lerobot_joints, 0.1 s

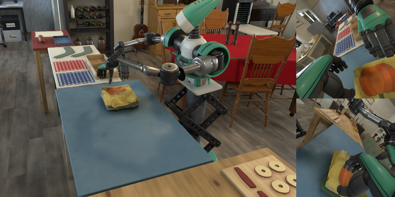R joints 48 77 -45 112 123 -62 -65, 420 -205 932, 4 24 -97, 10 97 24, 50, tips 15 15 124, 21 79 125, 4 80 125, -12 80 122, -28 82 109. L joints 90 12 -81 69 98 -52 -26, 564 -137 960, 4 -15 -99, -23 96 -16, 59, tips 15 -10 125, 21 -84 126, 4 -84 126, -13 -85 122, -28 -88 109. Torso joints 235. Base. Camera 921 1320 1596, -36 -81 -46, -92 38 4
{"right_j1.pos": 48.2, "right_j2.pos": 76.6, "right_j3.pos": -44.8, "right_j4.pos": 112.3, "right_j5.pos": 123.4, "right_j6.pos": -61.9, "right_j7.pos": -64.5, "right_grip.pos": 52, "right_thumb_x.pos": 14.5, "right_thumb_y.pos": 14.6, "right_thumb_z.pos": 124.5, "right_index_x.pos": 21.0, "right_index_y.pos": 79.2, "right_index_z.pos": 125.2, "right_middle_x.pos": 3.9, "right_middle_y.pos": 79.6, "right_middle_z.pos": 125.2, "right_ring_x.pos": -12.5, "right_ring_y.pos": 79.5, "right_ring_z.pos": 121.7, "right_little_x.pos": -28.0, "right_little_y.pos": 81.8, "right_little_z.pos": 109.3, "left_j1.pos": 89.8, "left_j2.pos": 11.6, "left_j3.pos": -80.6, "left_j4.pos": 68.6, "left_j5.pos": 98.4, "left_j6.pos": -51.7, "left_j7.pos": -26.1, "left_grip.pos": 62, "left_thumb_x.pos": 15.0, "left_thumb_y.pos": -9.7, "left_thumb_z.pos": 124.7, "left_index_x.pos": 21.3, "left_index_y.pos": -84.2, "left_index_z.pos": 125.9, "left_middle_x.pos": 4.0, "left_middle_y.pos": -84.3, "left_middle_z.pos": 125.6, "left_ring_x.pos": -12.6, "left_ring_y.pos": -84.7, "left_ring_z.pos": 122.0, "left_little_x.pos": -27.5, "left_little_y.pos": -87.7, "left_little_z.pos": 109.3, "t1.pos": 234.6, "forward.pos": 0.0, "left.pos": 0.0, "turn_left.pos": 0.0}

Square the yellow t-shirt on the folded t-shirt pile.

{"right_j1.pos": 48.2, "right_j2.pos": 76.5, "right_j3.pos": -44.8, "right_j4.pos": 112.3, "right_j5.pos": 123.3, "right_j6.pos": -61.9, "right_j7.pos": -64.4, "right_grip.pos": 52, "right_thumb_x.pos": 14.7, "right_thumb_y.pos": 15.2, "right_thumb_z.pos": 124.5, "right_index_x.pos": 20.9, "right_index_y.pos": 79.6, "right_index_z.pos": 125.2, "right_middle_x.pos": 3.9, "right_middle_y.pos": 79.8, "right_middle_z.pos": 125.2, "right_ring_x.pos": -12.4, "right_ring_y.pos": 79.0, "right_ring_z.pos": 121.8, "right_little_x.pos": -28.0, "right_little_y.pos": 82.0, "right_little_z.pos": 109.3, "left_j1.pos": 88.5, "left_j2.pos": 21.0, "left_j3.pos": -79.2, "left_j4.pos": 78.3, "left_j5.pos": 97.5, "left_j6.pos": -50.4, "left_j7.pos": -23.8, "left_grip.pos": 71, "left_thumb_x.pos": 15.0, "left_thumb_y.pos": -5.5, "left_thumb_z.pos": 124.7, "left_index_x.pos": 21.3, "left_index_y.pos": -88.4, "left_index_z.pos": 125.9, "left_middle_x.pos": 4.0, "left_middle_y.pos": -88.5, "left_middle_z.pos": 125.6, "left_ring_x.pos": -12.6, "left_ring_y.pos": -88.9, "left_ring_z.pos": 122.0, "left_little_x.pos": -27.5, "left_little_y.pos": -90.6, "left_little_z.pos": 108.8, "t1.pos": 234.7, "forward.pos": 0.0, "left.pos": 0.0, "turn_left.pos": 0.0}
